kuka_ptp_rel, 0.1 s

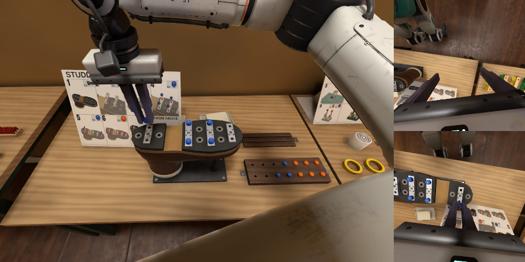R joints 101 9 -88 82 -80 95 -89, 455 14 996, 0 0 -100, 29 96 0, 13. L joints -10 119 25 109 121 -93 29, 365 381 1088, 0 0 -100, 0 100 0, 128. Torso joints 344. Base. Head -18 52. Camera 141 -23 1306, 59 -19 -79, -31 -95 0

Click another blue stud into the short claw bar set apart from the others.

R: PTP_REL {A1 -0.70, A2 0.25, A3 -0.41, A4 0.35, A5 -0.59, A6 -0.61, A7 -0.01}
R: GRIP(0.0)
L: PTP_REL {A1 -0.07, A2 0.07, A3 0.03, A4 -0.03, A5 0.04, A6 0.03, A7 0.00}
